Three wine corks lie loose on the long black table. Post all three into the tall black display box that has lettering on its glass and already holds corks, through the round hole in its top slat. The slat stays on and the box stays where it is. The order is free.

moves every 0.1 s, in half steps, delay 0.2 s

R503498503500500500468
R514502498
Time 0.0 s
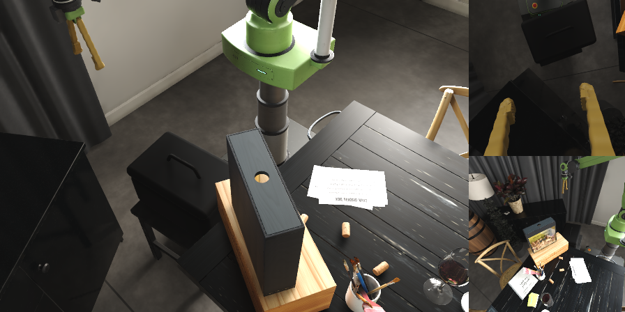C550 R399677498500600500570500428096e512575585

R532508493499498501500
R553516484500498503500
R570522480500496503500
R584528473500494503500
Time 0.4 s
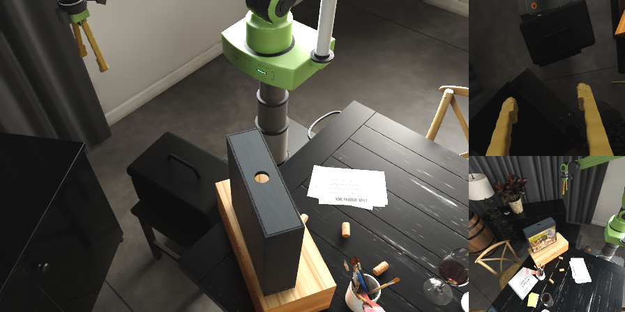C550 R404678497499600500570500429085e514575585

R594532472500494503500
R598534471498494504500
R598534468498494504500
R596534470498494504500
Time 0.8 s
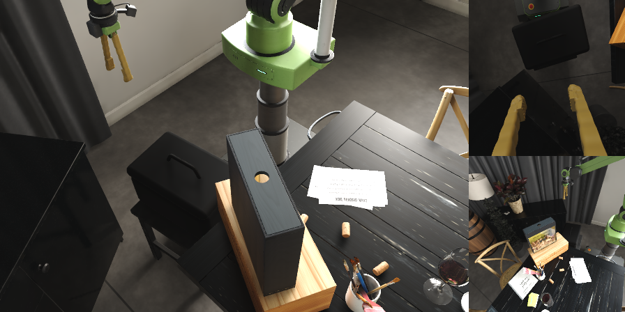C550 R420685492497600500573503431064e521573588

R595536468497492503500
R595534468497492503500
R598534468499492501500
R597536467497492503500
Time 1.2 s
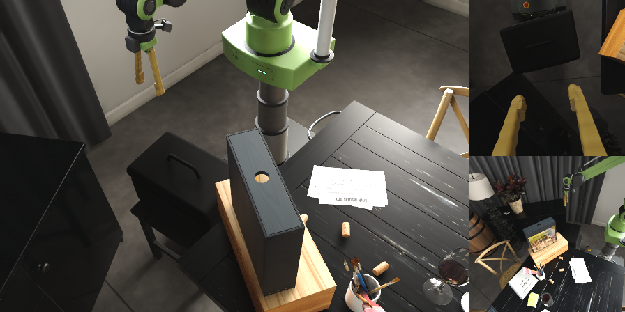C550 R443694484492600499577505436064e528572591

R594536467497492503500
R595536468496490501500
R595536465496490501500
R595538465496490501500
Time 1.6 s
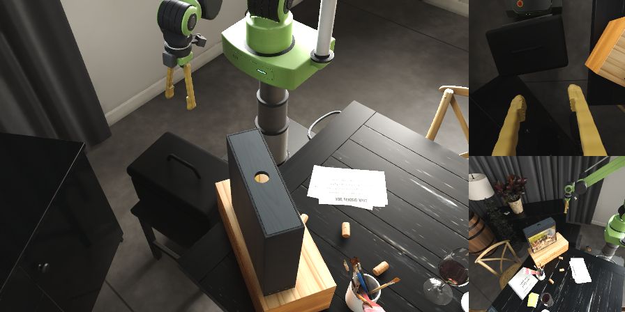C550 R464702477489599497580507441064e532572591

R595538465496490501500
R594538464496492501500
R594538464496492501500
R593540462496490501500
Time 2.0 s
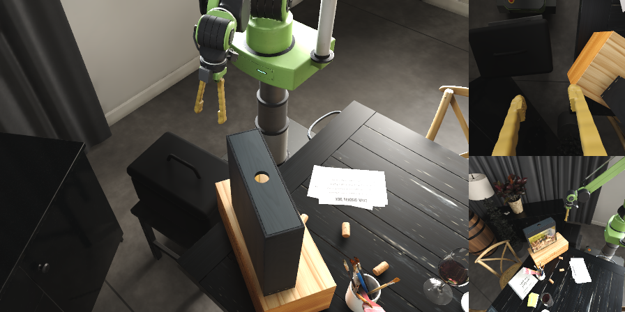C550 R485711470486599493584508447064e534572589

R593540462493490501500
R593540462493492501500
R593542462494492500500
R591544461494492500500
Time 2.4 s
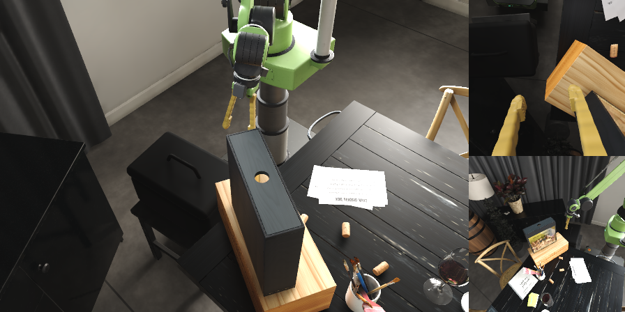C550 R502719462485598489587508451064e535573581

R590544459494494500500
R587546459493494498500
R586548458493494498500
R584550456493496498500
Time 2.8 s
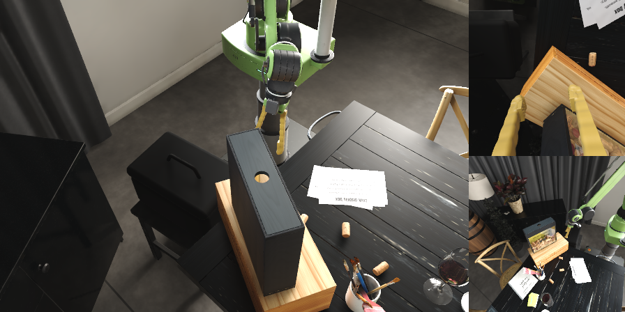C550 R525730453484597483590507456064e539576570

R584552456493498498500
R577558454493498498500
R570562453493500498500
R559572452493502498500
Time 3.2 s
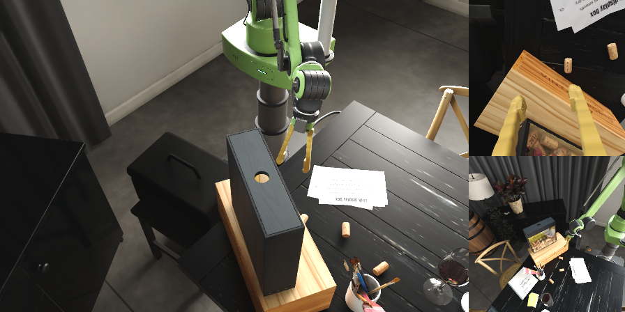C550 R543742443484596478591505458064e545581555

R542580454493506498500
R518582460493510498500
R499582469493512498500
R490568482496510498500
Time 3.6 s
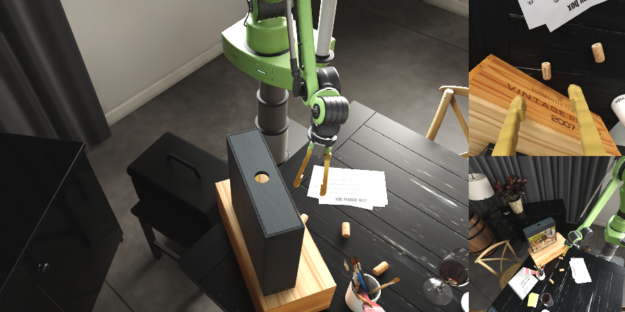C550 R553757434484595473590503456064e553592537

R492552491497508500500
R497530497
R501510501
hold
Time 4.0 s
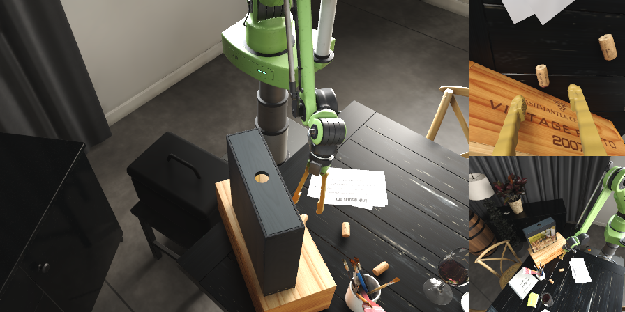C550 R552772429482594471586500449064e555603523

R501498501
hold
hold
hold
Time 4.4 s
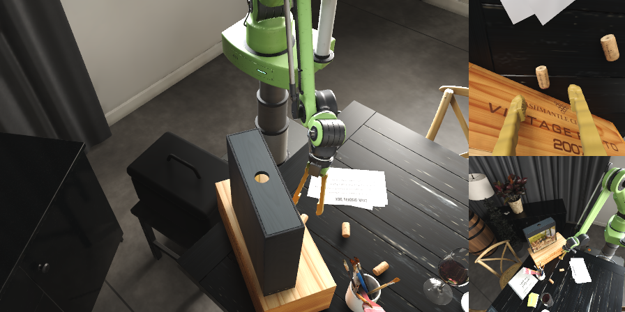C550 R552774429482594471586500449064e555604522

R503496503
hold
R504496502
hold
hold
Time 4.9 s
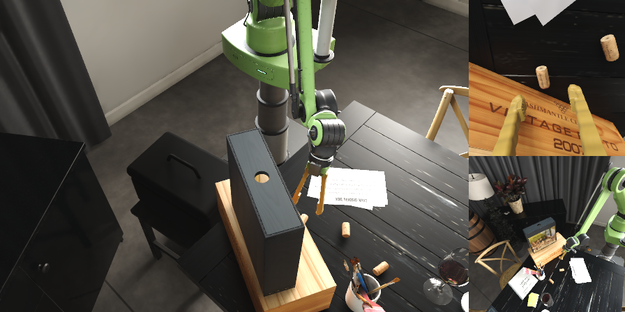C550 R552774429482594471586500449064e555604522

R501516504499502499476
R501536507
R501552507500502500500
R501556507500504500500
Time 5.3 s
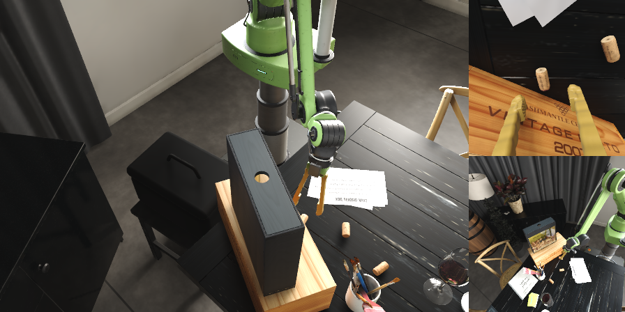C550 R552776430483594471586499448061e555605522

R501552507
R501540504
R501526501
R501518501500502500473
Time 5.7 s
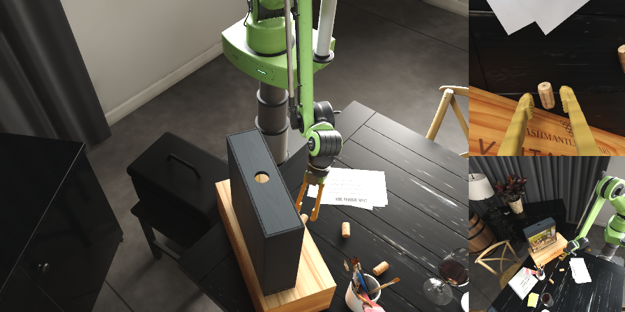C550 R552787431482594470585499447040e556613514

R501510501
R501506501
hold
hold
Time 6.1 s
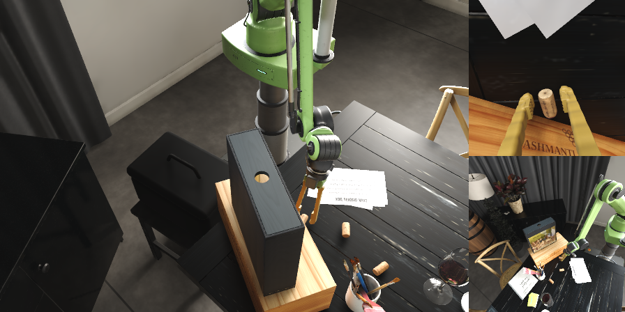C550 R552792431482594470584499446038e557617510

hold
hold
hold
hold
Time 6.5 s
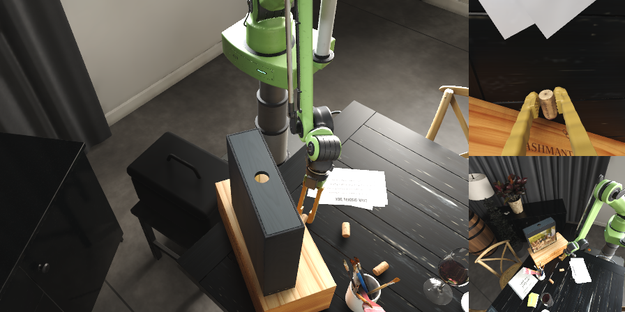C550 R552792431482594471584499446022e557617510

R510480502502504496500
R518456505503508489500
R526434508504510480500
R534420507504514475500
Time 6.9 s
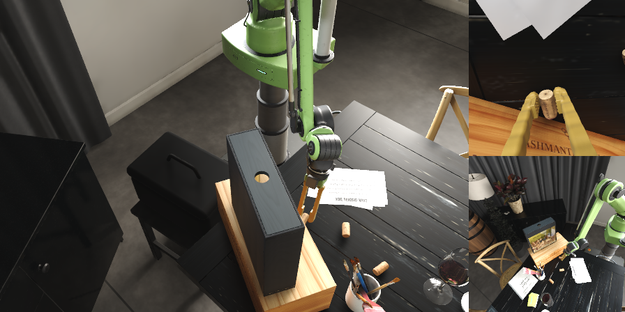C550 R553791431483594471583498445021e557616511

R538406503504516472500
R540398502506518471500
R538396501506518471500
R534396499506518471500
